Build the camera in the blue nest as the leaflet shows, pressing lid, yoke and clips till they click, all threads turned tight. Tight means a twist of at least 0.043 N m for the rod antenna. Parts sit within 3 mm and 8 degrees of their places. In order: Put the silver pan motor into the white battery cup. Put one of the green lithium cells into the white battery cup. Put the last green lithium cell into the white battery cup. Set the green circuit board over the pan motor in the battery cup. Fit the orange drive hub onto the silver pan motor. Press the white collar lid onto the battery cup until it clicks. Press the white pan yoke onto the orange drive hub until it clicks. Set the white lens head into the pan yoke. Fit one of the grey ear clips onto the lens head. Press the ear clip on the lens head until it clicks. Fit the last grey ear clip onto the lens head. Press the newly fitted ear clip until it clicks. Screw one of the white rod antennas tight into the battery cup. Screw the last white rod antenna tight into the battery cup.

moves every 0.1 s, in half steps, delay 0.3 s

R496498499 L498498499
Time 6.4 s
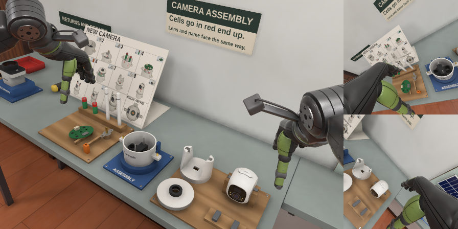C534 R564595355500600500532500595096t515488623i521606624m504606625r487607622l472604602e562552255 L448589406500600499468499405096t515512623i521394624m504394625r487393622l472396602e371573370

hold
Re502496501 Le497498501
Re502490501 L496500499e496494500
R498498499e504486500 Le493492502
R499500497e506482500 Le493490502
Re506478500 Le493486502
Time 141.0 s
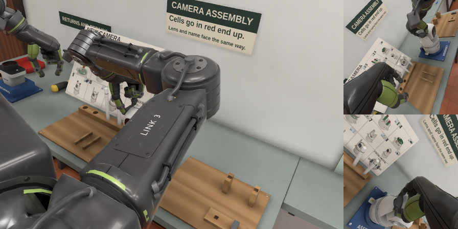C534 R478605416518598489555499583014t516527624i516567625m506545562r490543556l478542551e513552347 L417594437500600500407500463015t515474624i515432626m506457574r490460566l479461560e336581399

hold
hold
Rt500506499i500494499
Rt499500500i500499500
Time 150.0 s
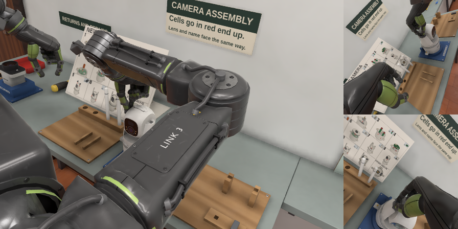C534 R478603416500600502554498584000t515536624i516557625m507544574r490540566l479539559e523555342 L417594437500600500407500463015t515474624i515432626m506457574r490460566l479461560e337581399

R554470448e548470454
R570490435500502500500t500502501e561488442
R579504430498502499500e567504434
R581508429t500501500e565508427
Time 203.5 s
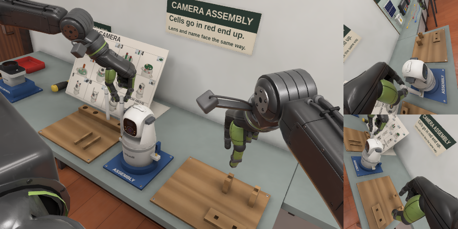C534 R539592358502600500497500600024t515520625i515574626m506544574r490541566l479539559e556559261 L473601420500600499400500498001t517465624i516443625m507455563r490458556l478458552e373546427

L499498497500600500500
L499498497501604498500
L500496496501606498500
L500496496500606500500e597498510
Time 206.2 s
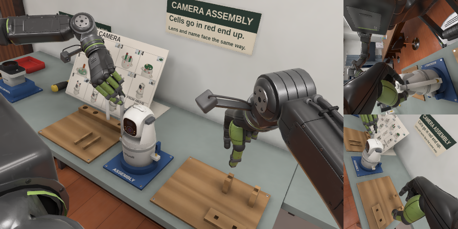C534 R539592358502600500497500600024t515520625i515574626m506544574r490541566l479539559e556559261 L472602420565576499502500600011t515471624i515435626m506456573r490459564l478460558e372566429

L498498495
L498498495498502499500
L500498496
L501498498500500500500
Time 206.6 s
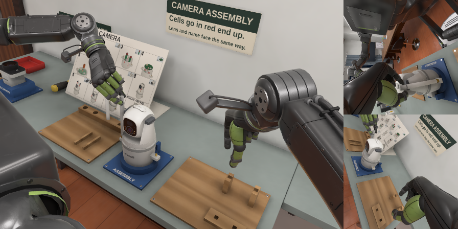C534 R539592358502600500497500600024t515520625i515574626m506544574r490541566l479539559e556559261 L472602419564577498502500600010t515471624i515435626m506457574r490460566l478461559e372566429

hold
L499498497
L499498497t499496500i500506500
L500498500
Lt500496500i501506500
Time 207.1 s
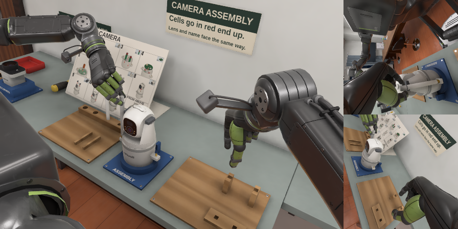C534 R539592358502600500497500600024t515520625i515574626m506544574r490541566l479539559e556559261 L472602419564576498503501600010t515471624i515435626m506457574r490460566l478461559e372566429

Lt500496500i501506500
Lt500496500i501506500
Lt500499500i500502499
Lt501489496i502512495m500500498r500500499l501500499
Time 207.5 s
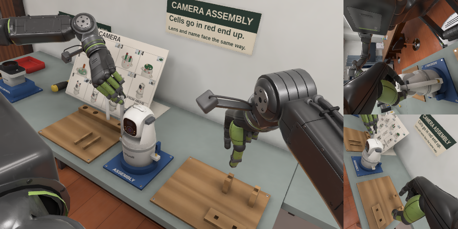C534 R539592358502600500497500600024t515520625i515574626m506544574r490541566l479539559e556559261 L472602419564576498503501600004t515468624i516441626m506457574r490460566l478461559e373566430

Lt503479491i504521490m500500497r500500497l501500497
L500498500500508500500t503472488i505527487
L499496502500520500500m500500497r500500497
L499496502501530498500m500500497r500500497l501500498e535496514
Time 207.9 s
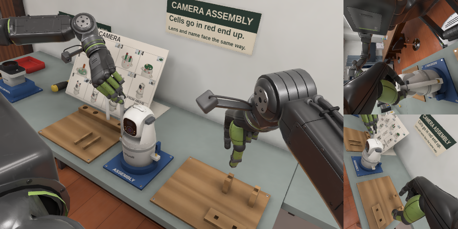C534 R539592358502600500497500600024t515520625i515574626m506544574r490541566l479539559e556559261 L472602419564576498503501600002t515466624i516443625m506456574r490460565l479461559e373566429

L497496501501534498500m500500497l501499498
L499498502502534501500i505527487m500500497r500500497l500499498
L499498502502534501500t502475489m500500497r500500497l500500498
L499498502500534500500
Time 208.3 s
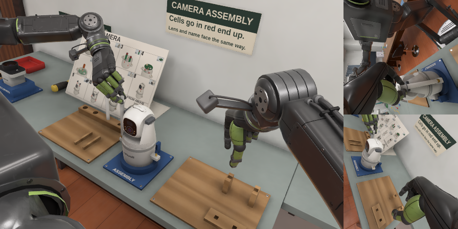C534 R539592358502600500497500600024t515520625i515574626m506544574r490541566l479539559e556559261 L472602420564576487519500598000t516465624i516443625m506456570r490460562l479460556e377566431

L499498502500532500500m500500497r500499497l500499498
L499498502502532501500
L499498502502534501500e548492508
L502498501500534500500t500477490i506529485m500499498r499499499l500499499
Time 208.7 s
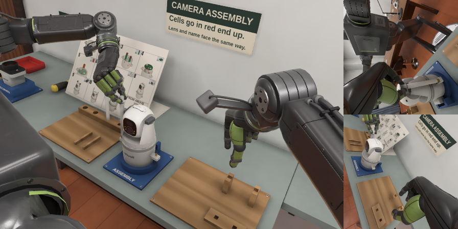C534 R539592358502600500497500600024t515520625i515574626m506544574r490541566l479539559e556559261 L472602420559576471543500590000t517464623i516442626m507456567r490460559l479460553e386567433

L502498501500534500500
L500498500502526501500
L498498499502512501500t499477490m500500499r500498499
hold
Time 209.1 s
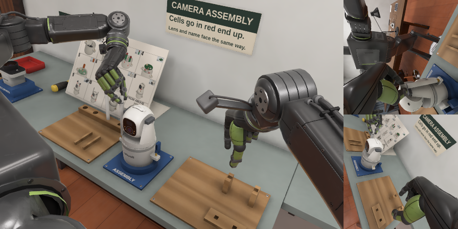C534 R539592358502600500497500600024t515520625i515574626m506544574r490541566l479539559e556559261 L472602420550576458564500576000t518463623i516442626m507455564r490459557l478458552e396566435

hold
Lt498477490
hold
L497498501
hold
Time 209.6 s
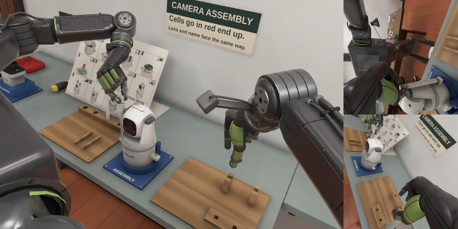C534 R539592358502600500497500600024t515520625i515574626m506544574r490541566l479539559e556559261 L472602420546576455571500571000t518463623i516442626m507455563r490457556l478458551e400566435

hold
Lt497478491
hold
Lt497483494i504523490
L497498497t499494498i501508497
Lt500501500i499499500
L496498499t500503500i498497500
L496498499500498500500t500505500i500496500
L495498496500476500500t499507500i500494499m500502503r500502504l501502502
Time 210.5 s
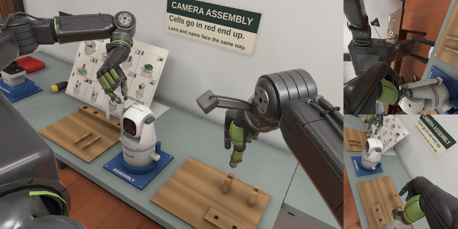C534 R539592358502600500497500600024t515520625i515574626m506544574r490541566l479539559e556559261 L472602420546576455571500571001t517464623i517442626m507455563r490457556l478458551e400566435

L495498492500454500500t498506500m500503505r500501503l500501503
L493498491500444500500t498502501i499498500m500500506r500502507l501502506e424498492
L493498491500442500500m500500504r500500504e423496487
L495496492498440499500i500501500r500501503l500500503e425498484
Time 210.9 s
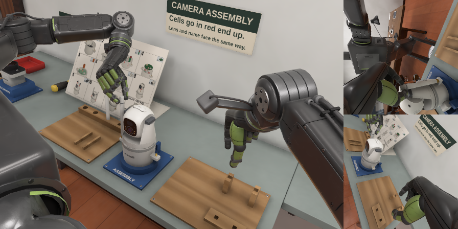C534 R539592358501600500497500600024t515520625i515574626m506544574r490541566l479539559e556559261 L472602420549576458565500576007t517469623i516437626m507456563r490457556l478458551e397566435

L497498492498446499500m500500502r500500502l500500502e432500482
L500496496501466498500m500500502r500500502l500500502
Lr500500502
L501498498m500500502r500500502
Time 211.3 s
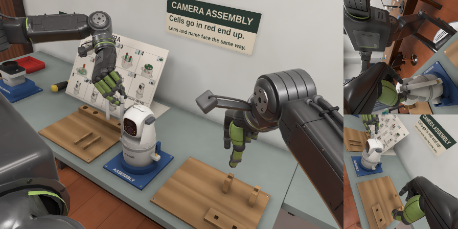C534 R539592358502600500497500600024t515520625i515574626m506544574r490541566l479539559e556559261 L471602419562577482527500596010t515471624i515435626m507457569r490459563l479460557e381566432

Lm499500502l500501501
Lt500495500i500505500m499499503r500501501
hold
L499498497498500499500t500495500i500505500
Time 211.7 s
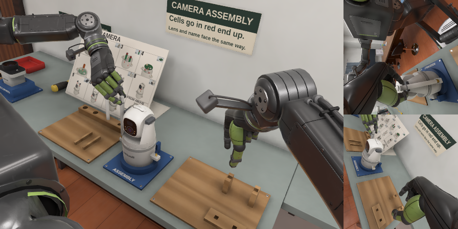C534 R539592358502600500497500600024t515520625i515574626m506544574r490541566l479539559e556559261 L472602420564576492513500599010t515471624i515435625m507457571r490459565l479460559e375566430

Lt500495500i501505500
Lt500501500i501505500
Lt500501500
Lt500489496i501510496m500500499r500500499l501499499
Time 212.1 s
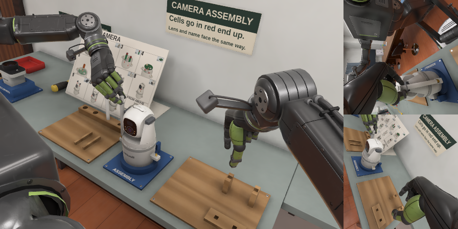C534 R539592358502600500497500600024t515520625i515574626m506544574r490541566l479539559e556559261 L472602419564576492513500599005t515467625i516439625m506456574r490460566l478461560e375566430

Lt502477492i503518492m500500497r500500497l501500497
L500498500500502500500t503469487i504525487
L500498500500514500500i505524488m500500497r500500497l501500497
L499498502500528500500i504525488m500500497r500500497l501499497
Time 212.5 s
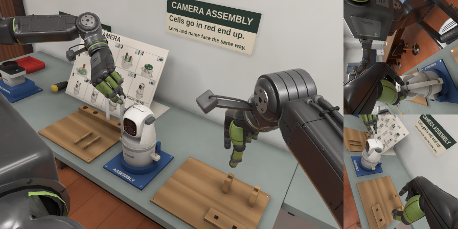C534 R539592358502600500497500600024t515520625i515574626m506544574r490541566l479539559e556559261 L472602419564576491513501599003t515467625i516443626m506456574r490460566l478461560e375566430

L499498502500536500500m500500497
L499498502502536501500i505526487m500500497r500500497l500500498
L499498502502536501500t502473489m500500497r500500497l500500498
L500498500500536500500
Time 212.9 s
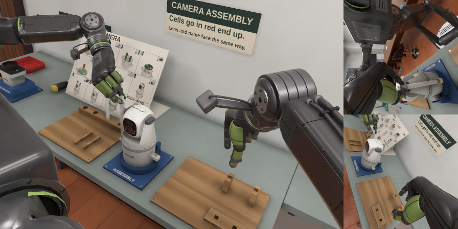C534 R539592358502600500497500600024t515520625i515574626m506544574r490541566l479539559e556559261 L472602420563576484523501597000t516464624i516443625m506456570r490460562l479461556e379566432

L502498501500534500500t500481493i503520491m500500497r500499498l500499498e550494509
L501498503502534501500t499486495i503518493l500499498
L502498501502536501500t498484494i504521491m500500497r499499498
L502498501500534500500t497492497i503515494m500500497r499499499l500499499
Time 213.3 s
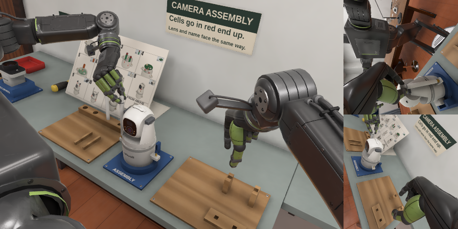C534 R539592358502600500497500600024t515520625i515574626m506544574r490541566l479539559e556559261 L472602420557576468548501587000t518463624i516442626m506456567r491460559l479460553e389567434

L500498500500520500500t496491497i503518493m500499498
Lt496488496i504521492r500498499l500499499
L497498497500502500500t496485495i504524490
Lt496483493i505526488
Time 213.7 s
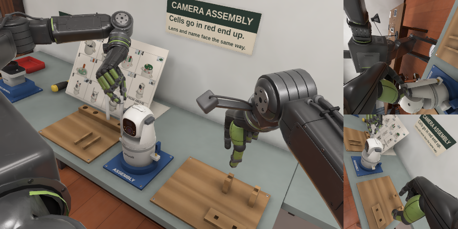C534 R539592358502600500497500600024t515520625i515574626m506544574r490541566l479539559e556559261 L472602420547576455569500572000t519462623i516440626m506455564r490459557l479459551e399566435

Lt499478491i502525488
Lt504479491i500516492
Lt505485494i501510495
Lt504510502i498489503m500502512r500503510l501503509
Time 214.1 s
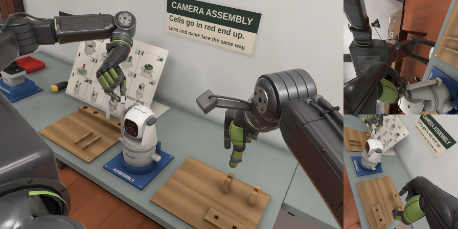C534 R539592358502600500497500600024t515520625i515574626m506544574r490541566l479539559e556559261 L472602420545576453571500570000t514459623i520451623m506455563r490457556l478458551e401566435

Lt504515502i498482503
hold
Li498486502m500500502r500500502
Li499491500m500499500r500499501
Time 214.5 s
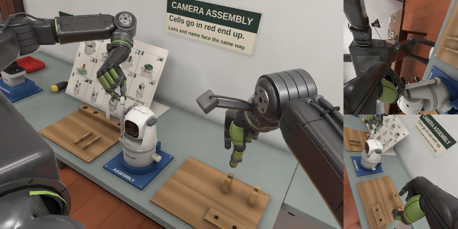C534 R539592358502600500497500600024t515520625i515574626m506544574r490541566l479539559e556559261 L472602420545576453571500570000t512459623i517450623m506455565r490458557l478459552e401566435

Li499495500m500500499
Li500500499m500500501
Li500502500m500501500
L498496499
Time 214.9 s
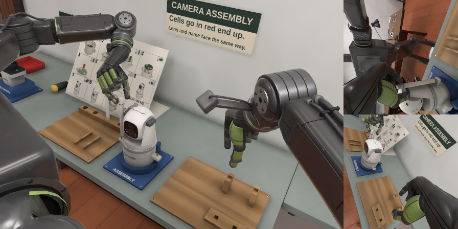C534 R539592358502600500497500600024t515520625i515574626m506544574r490541566l479539559e556559261 L472602420545576453571500570013t515473624i515433626m506457574r490460566l479461559e401566435

L498476499
L499452497502498501500
L497444497503480503500m500499500
L497452497504458506500e460472497
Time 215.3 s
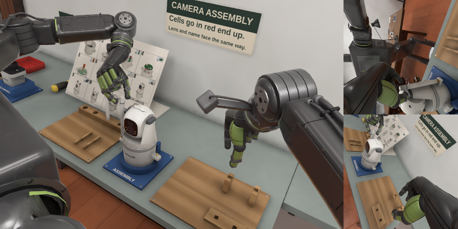C534 R539592358502600500497500600024t515520625i515574626m506544574r490541566l479539559e556559261 L472602420545576453571500570014t515473624i515432625m506457574r490459566l479461560e401566435

L499468497505440508500
L500486496506430511500
L501494496506426511500
L505496498504424512500
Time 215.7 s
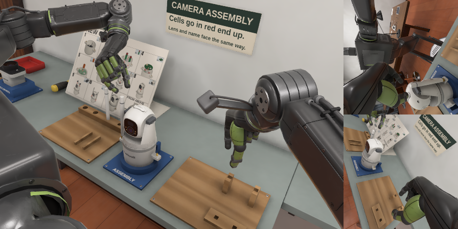C534 R539592358501600500497500600024t515520625i515574626m506544574r490541566l479539559e556559261 L472592420550578462560501580014t515473624i515433625m506457574r490459566l479461560e396562435

L508496497499424513500e446486485
L508496497499424513500
L505496498497424514500
L505498498495424513500
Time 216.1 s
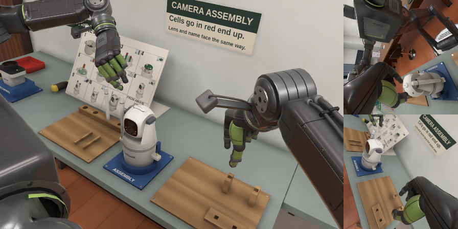C534 R539592358502600500497500600024t515520625i515574626m506544574r490541566l479539559e556559261 L473590421554584495510500600014t515473624i515433625m506456574r490459566l479461560e382560432

L509494499494424510500
L509494499492424510500
L508496501488424508500
L507496503488424508500e509474499
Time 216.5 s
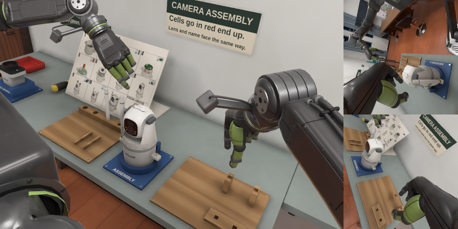C534 R539592358502600500497500600024t515520625i515574626m506544574r490541566l479539559e556559261 L474590422543589518461500592014t515473624i515433625m506456574r490459566l479461560e374558430

L509496504487424506500
L509496504486424503500
L507496503486422503500
L507494505487424501500
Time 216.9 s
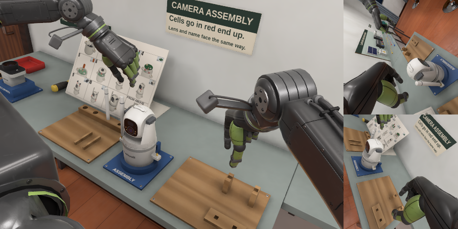C534 R539592358502600500497500600024t515520625i515574626m506544574r490541566l479539559e556559261 L476590423518593531414500551014t515473624i515433625m506456574r490459566l479461560e374554429

L509494505486424497500e539472504
L507496505484422496500e543470504
L505496504485424494500e546474503
L504496506488424493500
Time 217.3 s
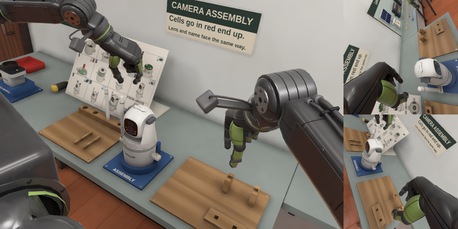C534 R539592358502600500497500600024t515520625i515574626m506544574r490541566l479539559e556559261 L477589424499597526400500497014t515473624i515433625m506456574r490459566l479461560e380549430

L504498506488424491500
L504496506489424489500
L502498507492424488500e548478497
L496500511494424489500
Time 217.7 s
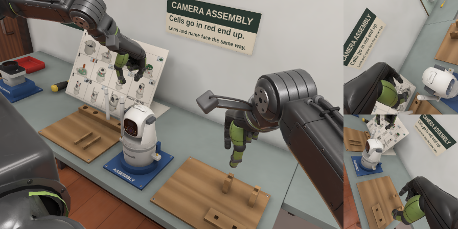C534 R539592358502600500497500600024t515520625i515574626m506544574r490541566l479539559e556559261 L478589426491599512418500443014t515473624i515433625m506456574r490459566l479461560e389544431

L482506525495422490500
L467514541497422490500
L450524556498428493500e494510504
L435532567499434497500e481516505
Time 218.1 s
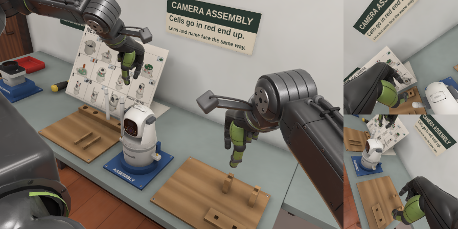C534 R539592358502600500497500600024t515520625i515574626m506544574r490541566l479539559e556559261 L479589427495600502461500408014t515473624i515433625m506456574r490459566l479461560e399540430

L431532574500438500500e476522506
L430534576502442501500e473516503
L435538569502448501500e477506500
L442540561500454500500e487510501
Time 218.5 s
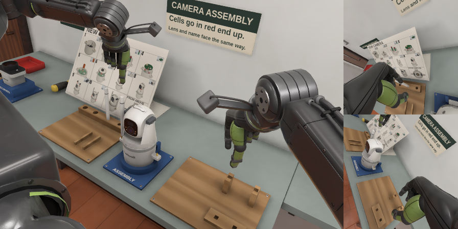C534 R539592358502600500497500600024t515520625i515574626m506544574r490541566l479539559e556559261 L469594439500600499515499401014t515473624i515433625m506456574r490459566l479461560e398542431

L460542542500468500500
L479542522500482500500
L491528507
hold
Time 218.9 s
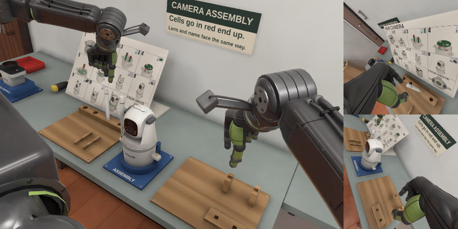C534 R539592358502600500497500600024t515520625i515574626m506544574r490541566l479539559e556559261 L455603454500600499552499415014t515473624i515433625m506456574r490459566l479461560e393545432

hold
hold
hold
hold
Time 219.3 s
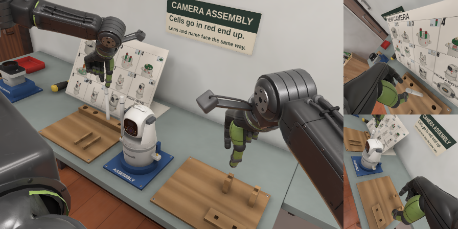C534 R539592358502600500497500600024t515520625i515574626m506544574r490541566l479539559e556559261 L452609458500600499559499419014t515473624i515433625m506456574r490459566l479461560e392548432

L501498498
L501496498
hold
hold
L499498497
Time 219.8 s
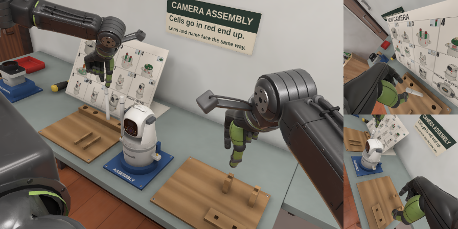C534 R539592358502600500497500600024t515520625i515574626m506544574r490541566l479539559e556559261 L453609458500600499559499419014t515473624i515433625m506456574r490459566l479461560e392548432

hold
L499506497
L500520496502500501500
L500532494
L500534496
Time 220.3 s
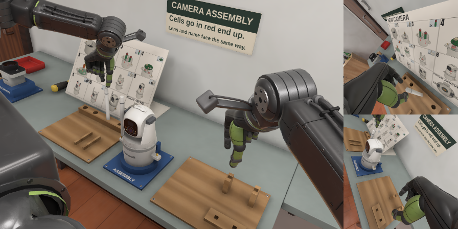C534 R539592358502600500497500600024t515520625i515574626m506544574r490541566l479539559e556559261 L453609457500600499559499419014t515473624i515433625m506456574r490459566l479461560e392548432

L499524497
L498510499
hold
hold
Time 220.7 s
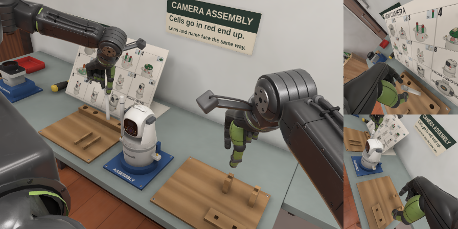C534 R539592358502600500497500600024t515520625i515574626m506544574r490541566l479539559e556559261 L453616457499600500559500419014t515473624i515433625m506456574r490459566l479461560e393550433

Lt500495500i500504500
hold
Lt500495500i500504500
Lt500496500i500505500
Lt500496500
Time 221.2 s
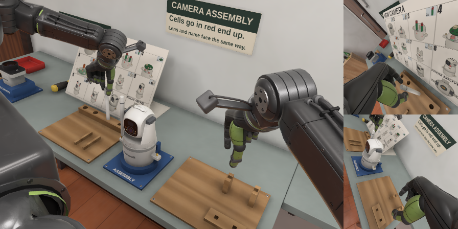C534 R539592358502600500497500600024t515520625i515574626m506544574r490541566l479539559e556559261 L453617457500600500559500419011t515471624i515434625m506456574r490459566l479461560e394551433

Lt500496500i501505500
Lt500496500i501505500
Lt500499500i500501500
Lt500494498i500506498m500500499r500500499l500500499
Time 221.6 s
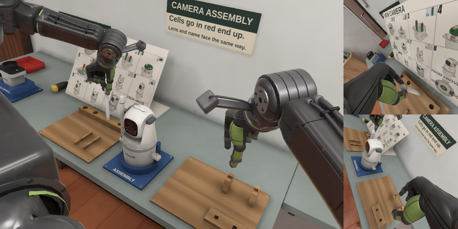C534 R539592358502600500497500600024t515520625i515574626m506544574r490541566l479539559e556559261 L453617457500600500559500419004t515466624i515439625m506456574r490459566l479461560e394551433

Lt501489496i501510496m500500497r500500497l500500497
Lt501487495i502512495l501500497
L498496499m500500497r500500497
L497484497t501487496i502512496m500500497r500500497l501499497
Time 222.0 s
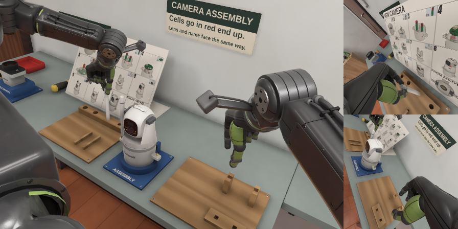C534 R539592358502600500497500600024t515520625i515574626m506544574r490541566l479539559e556559261 L453617457500600500559500419002t515465625i516441626m506456574r490459566l479461559e394551433

L497468497m500500497
L499460497m500500497r500500497e500480496
L499458497m500500497r500500497l500500498
L499462497
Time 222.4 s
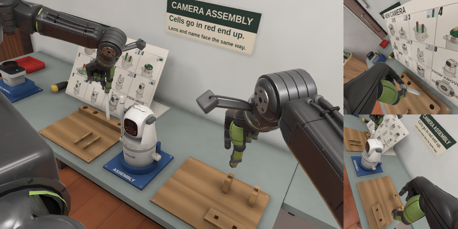C534 R539592358502600500497500600024t515520625i515574626m506544574r490541566l479539559e556559261 L453615457500600500559500419001t515464624i516441625m506456570r490460562l479461555e393550433

L498468499m500500497r500499497l500500498
L500482500
hold
L499498497t502488496m500499497r499499499l500499499
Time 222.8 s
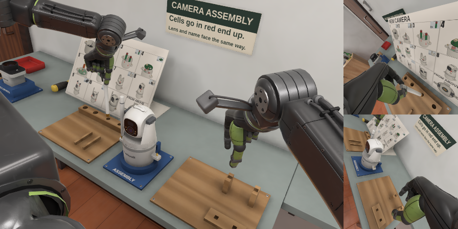C534 R539592358502600500497500600024t515520625i515574626m506544574r490541566l479539559e556559261 L453607457500600500559500419001t515464624i516441625m507456567r490460559l479460553e392547432

hold
hold
Lr500499499l500499499
L507490492
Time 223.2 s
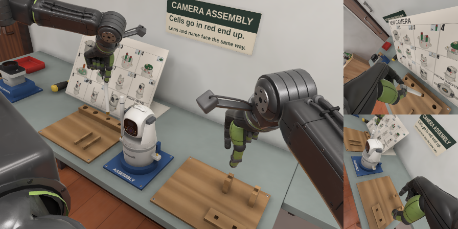C534 R539592358502600500497500600024t515520625i515574626m506544574r490541566l479539559e556559261 L453605457500600500559500419001t515464624i516441625m507455564r490459557l479460552e392546432

L524478483
L545462472e550466494
L564450463e568446486
L574448454498500499500e578438477
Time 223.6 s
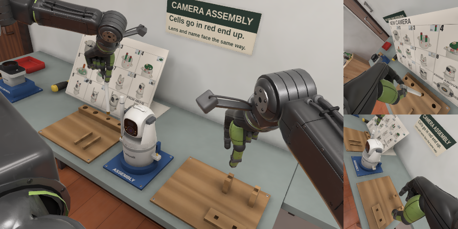C534 R539592358502600500497500600024t515520625i515574626m506544574r490541566l479539559e556559261 L454604456500600500559500419001t515464624i516441625m507455562r490457556l478459551e393546432

L578454449e584446472
L581468446e588454467
L582484444500500500500e595470466
L583494442e592488467
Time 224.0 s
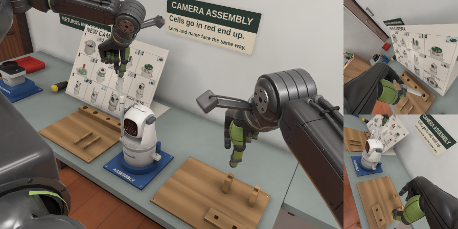C534 R539592358502600500497500600024t515520625i515574626m506544574r490541566l479539559e556559261 L469595448500600499559499419001t515464624i516441625m507455562r490457556l478458551e406536429

L583498442e591498464
L583498442e591490454
L583498442e589494447
L581498439501498498500e587506448
